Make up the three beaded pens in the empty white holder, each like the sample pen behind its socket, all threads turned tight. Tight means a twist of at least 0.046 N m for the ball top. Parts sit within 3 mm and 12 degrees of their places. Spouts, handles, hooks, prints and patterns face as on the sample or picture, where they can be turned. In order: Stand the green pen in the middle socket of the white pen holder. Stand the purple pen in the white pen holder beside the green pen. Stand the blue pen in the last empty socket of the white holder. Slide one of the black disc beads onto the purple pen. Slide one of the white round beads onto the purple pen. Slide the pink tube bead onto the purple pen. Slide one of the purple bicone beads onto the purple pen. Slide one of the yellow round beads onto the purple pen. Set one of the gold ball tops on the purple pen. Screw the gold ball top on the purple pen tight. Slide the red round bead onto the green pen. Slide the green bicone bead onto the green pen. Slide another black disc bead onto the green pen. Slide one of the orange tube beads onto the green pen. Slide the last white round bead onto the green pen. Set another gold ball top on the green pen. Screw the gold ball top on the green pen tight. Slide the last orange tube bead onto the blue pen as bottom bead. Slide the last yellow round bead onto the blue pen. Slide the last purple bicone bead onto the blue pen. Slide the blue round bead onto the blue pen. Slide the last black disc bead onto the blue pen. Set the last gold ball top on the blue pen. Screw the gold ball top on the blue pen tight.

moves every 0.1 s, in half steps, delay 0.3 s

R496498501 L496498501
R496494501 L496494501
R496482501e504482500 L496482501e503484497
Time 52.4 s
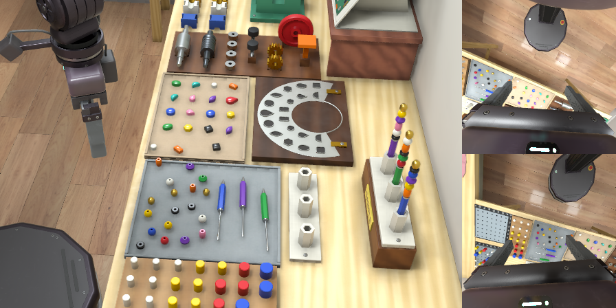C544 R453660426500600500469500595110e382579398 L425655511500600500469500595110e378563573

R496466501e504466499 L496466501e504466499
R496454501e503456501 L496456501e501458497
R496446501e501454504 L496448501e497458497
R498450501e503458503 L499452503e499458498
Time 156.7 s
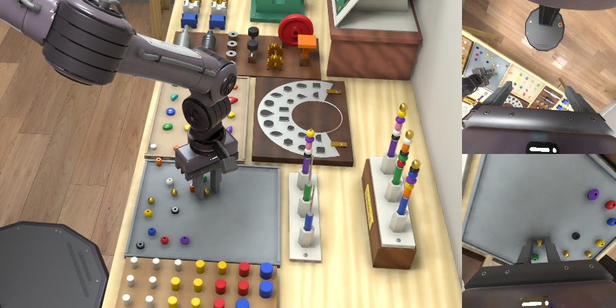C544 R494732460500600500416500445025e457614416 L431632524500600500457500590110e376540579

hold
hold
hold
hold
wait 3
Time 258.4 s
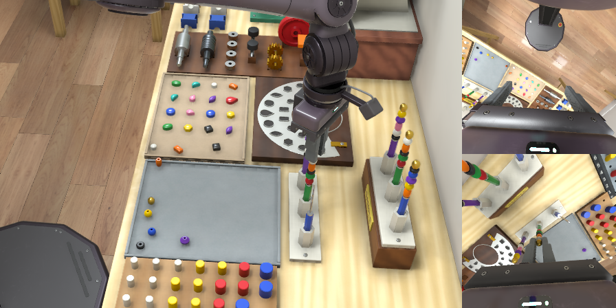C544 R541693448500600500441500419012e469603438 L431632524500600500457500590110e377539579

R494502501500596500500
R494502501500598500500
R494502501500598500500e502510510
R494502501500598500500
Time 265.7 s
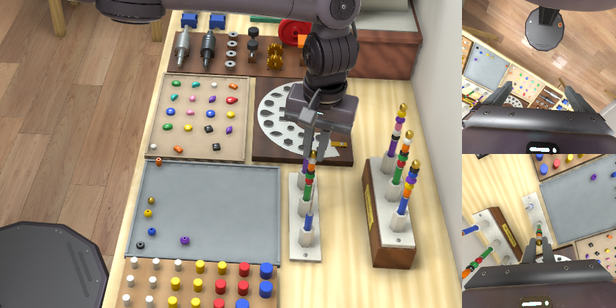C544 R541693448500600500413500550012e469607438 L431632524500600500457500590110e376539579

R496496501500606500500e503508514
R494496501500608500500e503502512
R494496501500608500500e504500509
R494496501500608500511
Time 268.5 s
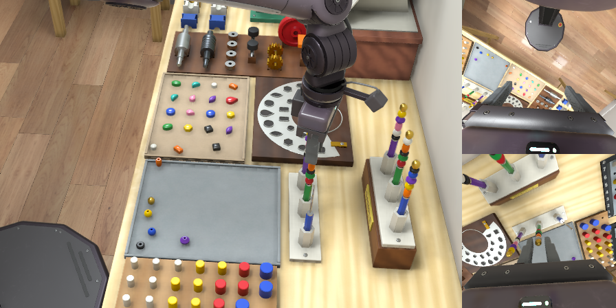C544 R541693448500600500485500401023e469601438 L431632524500600500457500590110e376540579

R497496503500392500500
R494498499500392500500e504510507
R494498501500394500500
R494498499500394500484e504504507
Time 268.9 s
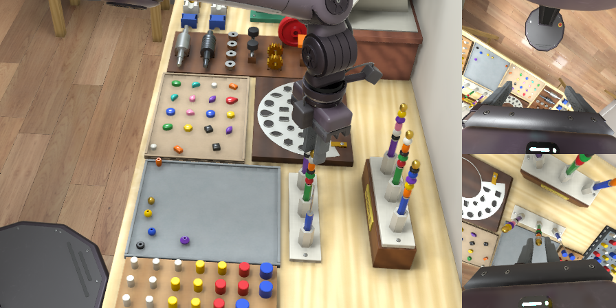C544 R541693447500600500562500422023e469601438 L431632524500600500457500590110e376539579

R497496503500392500500
R496498501500400500500
R496498501500438500500
R494498499500480500500
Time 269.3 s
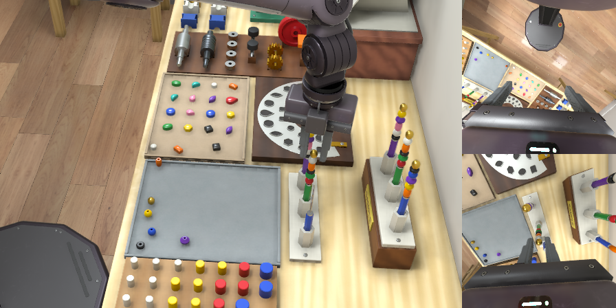C544 R541693447500600500600500493023e469601438 L431632524500600500457500590110e376539579

hold
hold
R496496501
R496496501500500500495
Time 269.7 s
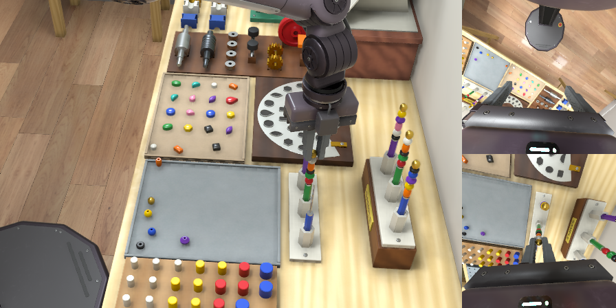C544 R541693448500600500598500521012e469599438 L431632524500600500457500590110e376539579

hold
R494498501
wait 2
R496496501500546500500
R496496501500592500500
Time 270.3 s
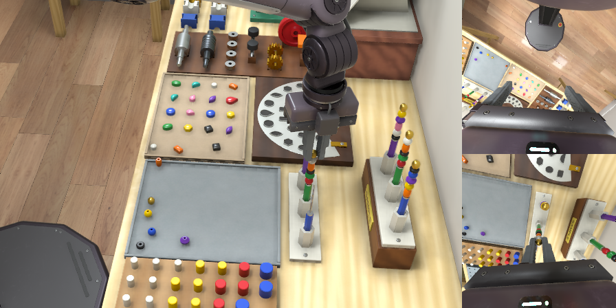C544 R541693448500600500598500521012e469599439 L431632524500600500457500590110e376539579

R494498501500606500500
R494498501500608498500
R494498501500608498500
R496498501500606500500
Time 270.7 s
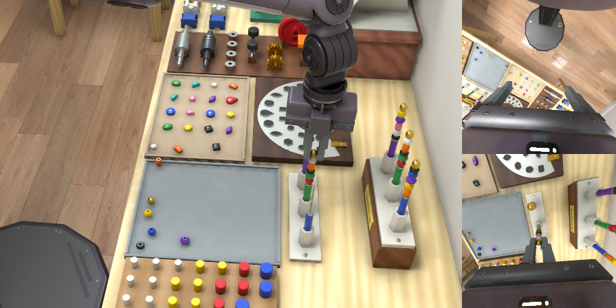C544 R541693448500600500590500456012e469602438 L431632524500600500457500590110e376539579

R496498501500606500500
R494498501500608500500
R494496501500608500500e504506507
R494496501500606498500
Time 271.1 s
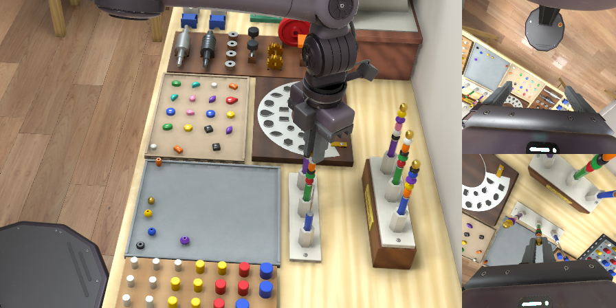C544 R541693448500600500538500408012e469606438 L431632524500600500457500590110e376539579

R494496501500606498500e502504510
R494498501500608500500e505500513 Le509494496
R496500501500608500500
R496498501500606500500e505508511
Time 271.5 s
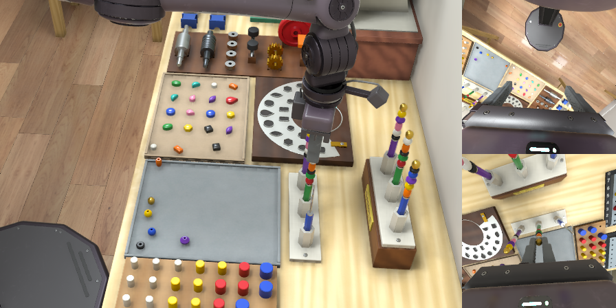C544 R541693448500600500449500414012e469606438 L431631524500600500457500590110e376539579

R496498501500608500500
R495496503500608498500e503500505
R494496501500606498500 Le507496496
R496498501500608500500e502500510
